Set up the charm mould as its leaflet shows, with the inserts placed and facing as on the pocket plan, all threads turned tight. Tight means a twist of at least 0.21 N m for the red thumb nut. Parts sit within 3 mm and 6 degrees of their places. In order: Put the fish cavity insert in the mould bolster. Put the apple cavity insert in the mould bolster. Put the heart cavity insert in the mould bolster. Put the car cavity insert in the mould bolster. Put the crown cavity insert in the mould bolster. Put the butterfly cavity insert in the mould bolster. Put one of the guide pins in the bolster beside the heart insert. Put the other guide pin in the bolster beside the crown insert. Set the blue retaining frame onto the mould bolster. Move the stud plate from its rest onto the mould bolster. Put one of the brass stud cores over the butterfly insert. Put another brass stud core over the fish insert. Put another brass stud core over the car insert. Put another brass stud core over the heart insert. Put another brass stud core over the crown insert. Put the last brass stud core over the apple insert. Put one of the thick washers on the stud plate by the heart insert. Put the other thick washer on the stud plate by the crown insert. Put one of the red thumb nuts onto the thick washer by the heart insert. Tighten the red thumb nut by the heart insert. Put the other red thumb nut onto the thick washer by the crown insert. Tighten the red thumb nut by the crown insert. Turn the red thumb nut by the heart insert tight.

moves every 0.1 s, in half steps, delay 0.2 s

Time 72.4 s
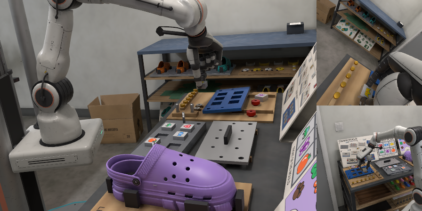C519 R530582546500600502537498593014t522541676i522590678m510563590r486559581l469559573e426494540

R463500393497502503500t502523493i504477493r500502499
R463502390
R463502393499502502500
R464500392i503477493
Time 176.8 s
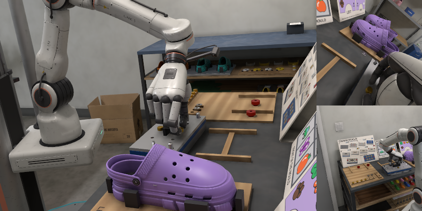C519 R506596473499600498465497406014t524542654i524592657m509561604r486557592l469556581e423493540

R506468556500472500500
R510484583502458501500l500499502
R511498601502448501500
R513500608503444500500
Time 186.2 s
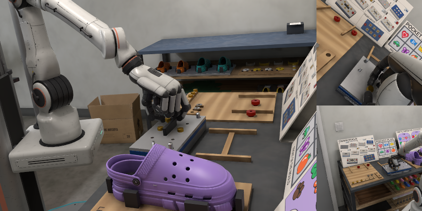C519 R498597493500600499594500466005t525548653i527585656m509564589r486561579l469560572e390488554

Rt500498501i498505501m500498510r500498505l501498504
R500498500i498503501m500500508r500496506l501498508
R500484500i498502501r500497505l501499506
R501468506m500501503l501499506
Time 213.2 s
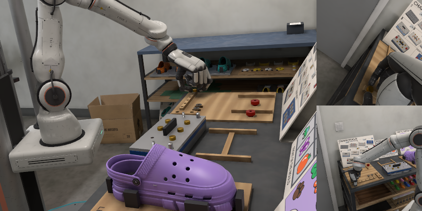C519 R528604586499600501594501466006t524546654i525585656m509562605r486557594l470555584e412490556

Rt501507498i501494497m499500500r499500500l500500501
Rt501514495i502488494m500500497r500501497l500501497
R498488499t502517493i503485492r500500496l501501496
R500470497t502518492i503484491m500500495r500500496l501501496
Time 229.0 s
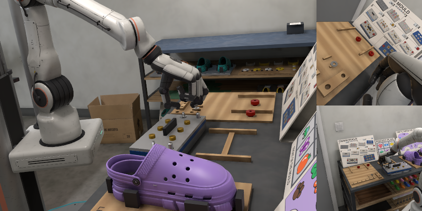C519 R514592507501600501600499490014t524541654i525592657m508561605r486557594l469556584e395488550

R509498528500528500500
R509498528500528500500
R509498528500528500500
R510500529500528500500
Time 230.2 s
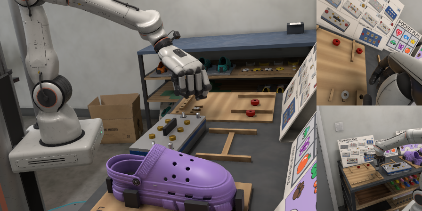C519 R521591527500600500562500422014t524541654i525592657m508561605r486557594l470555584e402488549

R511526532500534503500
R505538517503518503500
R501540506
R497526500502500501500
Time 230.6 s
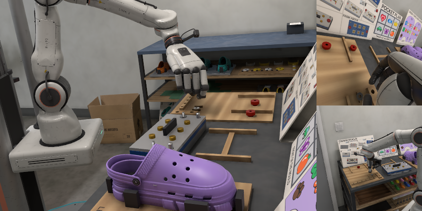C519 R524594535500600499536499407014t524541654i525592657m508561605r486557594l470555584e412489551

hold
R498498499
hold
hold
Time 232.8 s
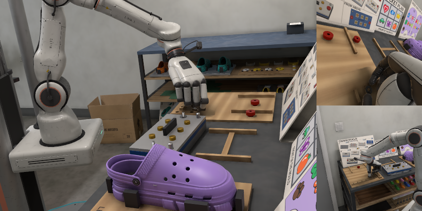C519 R523604536499600500534501406012t524543654i525591657m508561605r486557594l470555584e417491552

Rt500498500i500497499m500501501r499500500l500500501
Rt500506500
Rt500503501i500496501r500500501
Rt500504500i501495500
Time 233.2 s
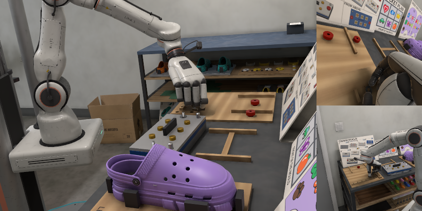C519 R523604536499600501534501406007t524545654i525586656m509562605r486557593l470555584e417491552

Rt500499500i500499500l501500500
Rt500502498i500497498m500500498r500500498l501500498
R498498499m500500495r500500496l501500496
R498482499t501504498i501496498r500500496
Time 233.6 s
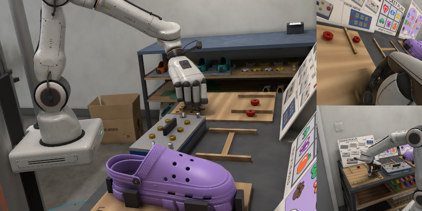C519 R523604536499600501534501406004t524547655i526584657m509562605r486557594l470555585e417490552

R498462499t501504499m500500495r500500496l501500496
R499438494m500500496r500500496l500501497
R493426484t500504499i500496499m500500496r500500496l501501497
R481436454500498500500t501505498m500500496r500501496l500501497
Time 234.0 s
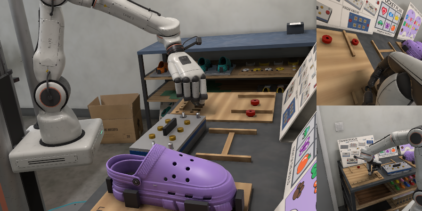C519 R523599536500600501534501406003t524548654i526583656m509562599r486557589l470556580e415490552

R469462424500496500500t501506498i501494498m500500496r500501496l501501497
R460484406502494501500i501494497m500500496r500501496l500501497
R458494402500494500500m500500496r500501496l500501497
R457498401497494500500
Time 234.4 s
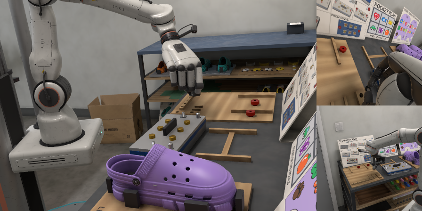C519 R518587522499600501537502407002t524549654i526583657m509562594r486558584l470558576e403488549

R458500402497494500500m500501497r499502497l500501498
R457500401497496500500
R458500402498496499500
R458500402498494499500m500501499r500502499l500501499
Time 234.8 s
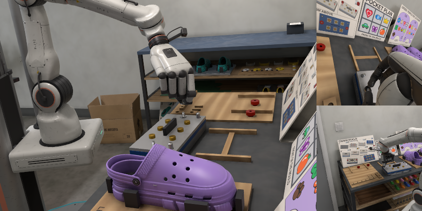C519 R509587503499600502541502409002t524549654i525583657m509563590r486559581l469559573e397488549

R458498399497494500500
R458498402497496500500
R458500402497496500500
R457500401496496499500
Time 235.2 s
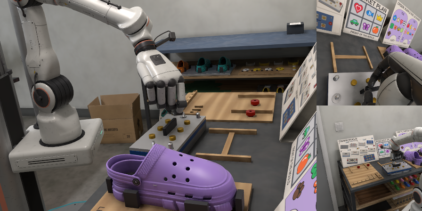C519 R499587480499600503545503411003t524549654i525583657m509564589r486561580l469560572e394488550

R458500402496496499500
R462500407497496500500
R466504418497496500500
R477518448
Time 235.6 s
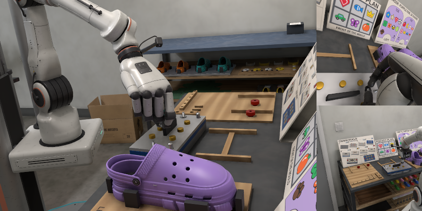C519 R491588461499600502548502413003t524549654i525583657m509564589r486561580l469560572e396488550

R490528477
R498522496497500500500
R500508500
hold
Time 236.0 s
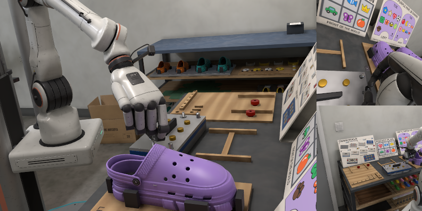C519 R487592452499600502550502413003t524549654i525583657m509564589r486561580l469560572e400488546

hold
hold
hold
hold
R500500503
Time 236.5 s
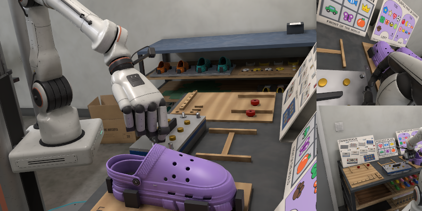C519 R487592452499600501550502413003t524549654i525583657m509564589r486561580l469560572e400488546

hold
hold
Rt501505499i502493496
hold
R497498500496500499500
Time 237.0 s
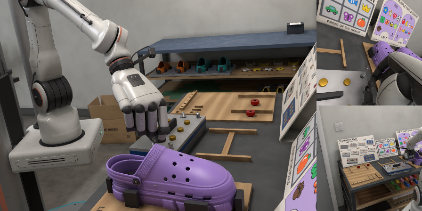C519 R488592452499600501550502413003t524549654i525583657m509564589r486561580l469560572e400488546

R497498500491500495500
R497498503485500493500
R497498503481500492500
R497498503483500492500
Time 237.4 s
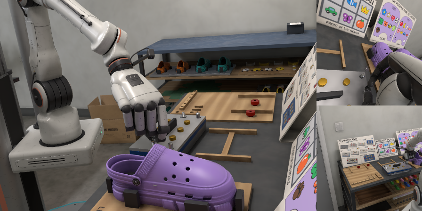C519 R487592452502600495550495413003t524549655i526583657m509564589r486561580l469560572e398488548

R497498503489500494500
R499498502494500498500
hold
hold
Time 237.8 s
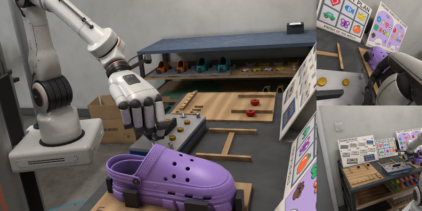C519 R487592452506599486549485414003t524549655i526583657m509564589r486561580l469560572e395488550

R500500500
hold
R500500500504500501500
R501500498506500502500
R500502497507500503500
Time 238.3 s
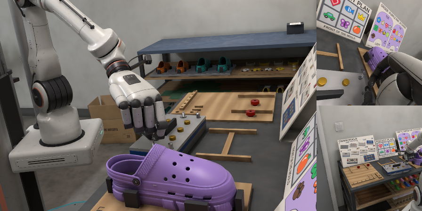C519 R487592452505599486550485414003t524549655i526583657m509564589r486561580l469560572e395488550

R501504498509500505500
R501506498
R500510500
R499510502
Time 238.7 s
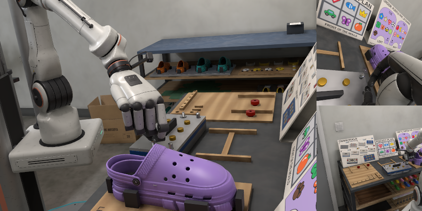C519 R488593451503600492550492414003t524549655i526583657m509564589r486561580l469560572e397488549

R499516502
R499520502
R497524500
hold
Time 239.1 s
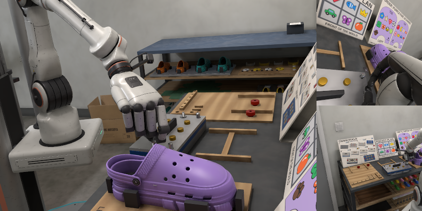C519 R488594451503600492550491414003t524549653i526583657m509564589r486561580l469560572e398488548

hold
R499502502t500503499i500496499
Rt500503499
Rt500503499
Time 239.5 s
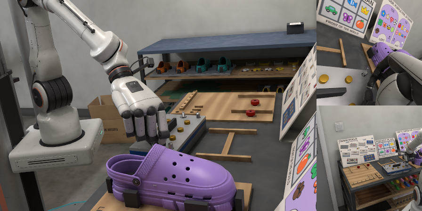C519 R487597451503600492550492414000t525553653i527580655m509564589r486561580l469560572e399488547

Rt500503499i501496499
R500498500
hold
R499496502
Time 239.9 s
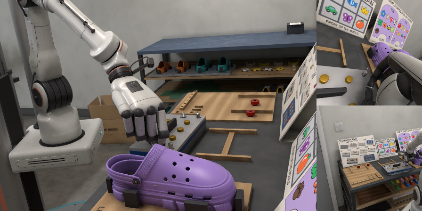C519 R487596451503600492550492414000t525553653i527580656m509564589r486561580l469560572e399488547

R499494502t500503499
R500492500
R500492500i500495498
R499492502
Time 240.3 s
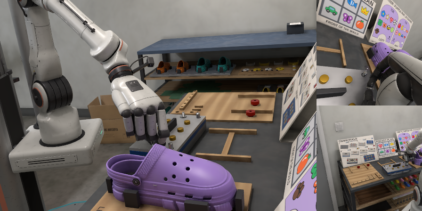C519 R487596451503600492550492414000t525553654i527580656m509564589r486561580l469560572e398488547

R497494500
Rt500503499
R499496502
Ri501495497
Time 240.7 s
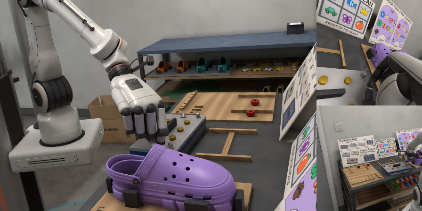C519 R487595451503600492550492414000t525553654i526580657m509564589r486561580l469560572e398488548

hold
Rt500505498i501493496m500500501l501499501
R499496502t501510496i503487493m500499503r500499502l501499502
R499492502t502516492i504482489
R500490500t502516492i504481488m500500501r499500500l501500500
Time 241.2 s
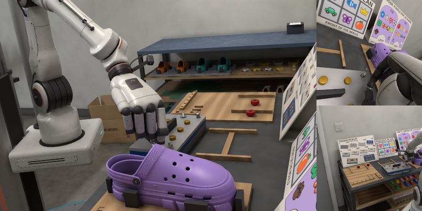C519 R487595451503600492550492414000t525554654i526580657m509564589r486561580l469559572e398488548

R499490502t502518491i503484491m500501499
R500488500t502518491i502489494m500501498r500501498
R500488500l500500499
R500488500t503515493i502487493r500501499
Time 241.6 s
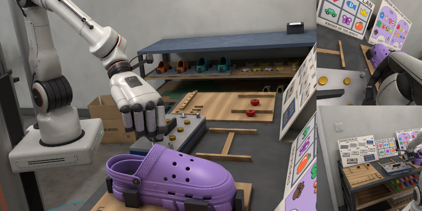C519 R487593452503600492550491414000t524557653i528574654m509564590r485561580l469559573e397488548

R500488500t503515493i499486492
R500492500
Rt506514493i503486492
hold
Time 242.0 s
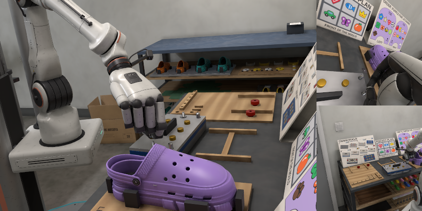C519 R487591451503600492550492414000t522558653i527574655m509564589r486561580l469559572e397488549

Rt506512494i503488493
R499496502t506510495i502491494m500500501r500500501l501500501
R505486507t504509496m500499502r500499502l501500502
R512476517502500501500m500499503
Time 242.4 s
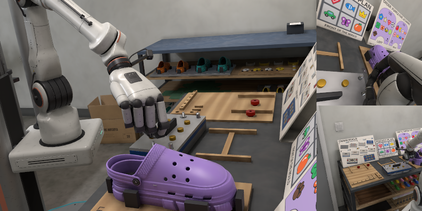C519 R487591451503600492550492414000t524558654i532573655m509564589r486561580l469559572e397488549

R529482541506500502500m500500501
R545492565509500505500t505509495
R557498579511500506500
R563500587511500506500m500500501
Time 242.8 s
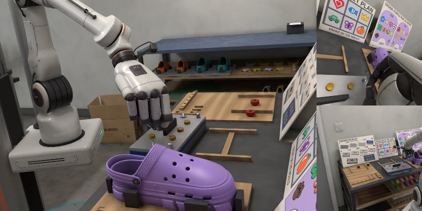C519 R492587458502600495550494413000t523558654i527574656m509563592r486560582l469559574e396488550

R564500590512498504500i501491495r500500501l501499501
R564500590513498506500m500499502
R562500589513500506500
R564502590513500506500
